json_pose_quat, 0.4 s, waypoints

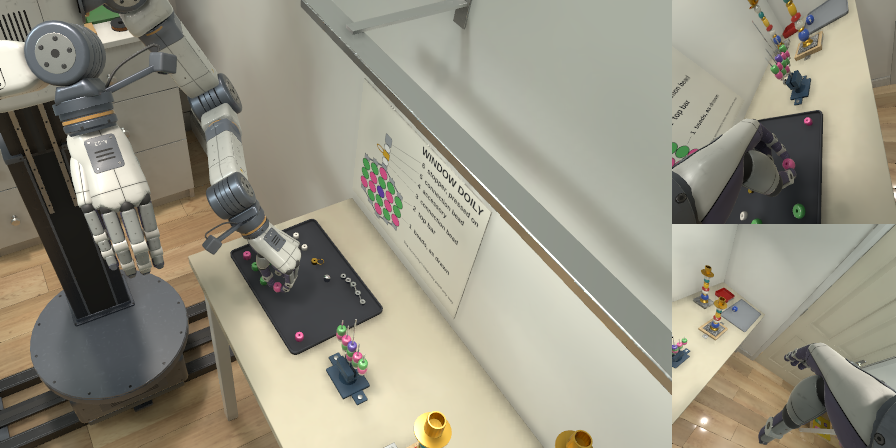R 617 91 495, 0 0 -100, 100 0 0, 96, tips 15 -12 123, 21 106 124, 4 106 125, -13 107 122, -28 104 102. L 482 340 65, 0 0 -100, -80 -60 0, 5, tips 15 -32 124, 16 -59 125, 7 -44 66, -9 -40 58, -21 -39 53. Camera 1181 33 1095, -57 35 -74, 47 88 6
{"right": {"position": [0.617, 0.091, 0.495], "rotation": [0.000, 0.707, 0.707, 0.000], "gripper": 0.096, "thumb": [0.015, -0.012, 0.123], "index": [0.021, 0.106, 0.124], "middle": [0.004, 0.106, 0.125], "ring": [-0.013, 0.107, 0.122], "little": [-0.028, 0.104, 0.102]}, "left": {"position": [0.482, 0.340, 0.065], "rotation": [0.001, -0.895, 0.446, -0.002], "gripper": 0.005, "thumb": [0.015, -0.032, 0.124], "index": [0.016, -0.059, 0.125], "middle": [0.007, -0.044, 0.066], "ring": [-0.009, -0.040, 0.058], "little": [-0.021, -0.039, 0.053]}}

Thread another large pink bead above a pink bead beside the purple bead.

{"right": {"position": [0.618, 0.091, 0.494]}, "left": {"position": [0.573, 0.361, 0.132], "rotation": [-0.001, -0.917, 0.400, 0.003], "gripper": 0.000, "thumb": [0.016, -0.044, 0.120], "index": [0.017, -0.049, 0.122], "middle": [0.007, -0.045, 0.062], "ring": [-0.010, -0.042, 0.056], "little": [-0.021, -0.040, 0.052]}}
